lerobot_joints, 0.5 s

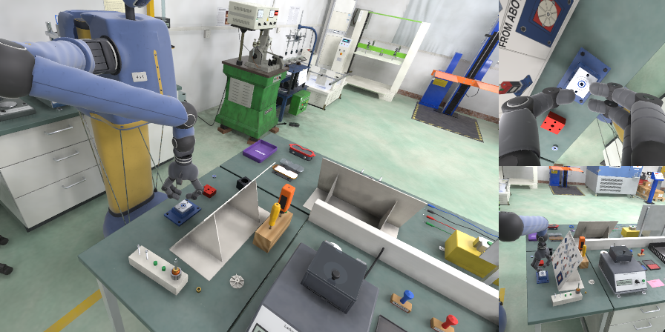R joints 109 44 -120 122 -68 3 -47, 637 -233 90, 0 0 -100, -85 -53 0, 20, tips 0 -22 158, 15 21 160, -15 21 160. Torso joints 701. Base. Camera 1223 -786 826, -40 72 -57, 81 57 15
{"j1.pos": 108.6, "j2.pos": 43.6, "j3.pos": -120.4, "j4.pos": 121.5, "j5.pos": -68.3, "j6.pos": 2.5, "j7.pos": -47.0, "grip.pos": 13, "thumb_x.pos": 0.0, "thumb_y.pos": -21.9, "thumb_z.pos": 158.4, "index_x.pos": 15.2, "index_y.pos": 20.6, "index_z.pos": 159.9, "middle_x.pos": -15.2, "middle_y.pos": 20.9, "middle_z.pos": 160.3, "t1.pos": 701.4, "forward.pos": 0.0, "left.pos": 0.0, "turn_left.pos": 0.0}

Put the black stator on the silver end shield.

{"j1.pos": 108.7, "j2.pos": 43.5, "j3.pos": -120.3, "j4.pos": 121.4, "j5.pos": -68.5, "j6.pos": 2.9, "j7.pos": -47.0, "grip.pos": 15, "thumb_x.pos": 0.0, "thumb_y.pos": -24.9, "thumb_z.pos": 161.4, "index_x.pos": 15.2, "index_y.pos": 23.3, "index_z.pos": 162.8, "middle_x.pos": -15.2, "middle_y.pos": 22.9, "middle_z.pos": 163.3, "t1.pos": 701.4, "forward.pos": 0.0, "left.pos": 0.0, "turn_left.pos": 0.0}
